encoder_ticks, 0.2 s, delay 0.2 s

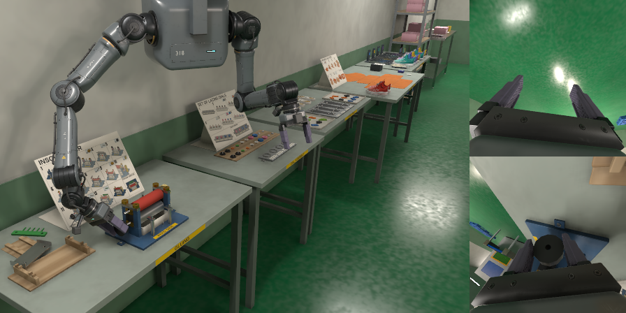R joints 13 53 -58 52 -43 34 -57, 297 -412 64, 13 65 -75, -76 -42 -50, 57. L joints -11 6 0 126 1 -95 -1, 417 279 331, 34 8 -94, 2 100 9, 94. Torso joints 715. Base. Camera 1647 -692 908, -81 45 -38, 48 88 2
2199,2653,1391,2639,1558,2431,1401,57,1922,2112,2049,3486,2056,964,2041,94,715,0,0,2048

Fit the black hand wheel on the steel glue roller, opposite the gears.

2187,2657,1399,2656,1565,2422,1407,40,1922,2112,2049,3487,2056,964,2041,94,715,0,0,2048
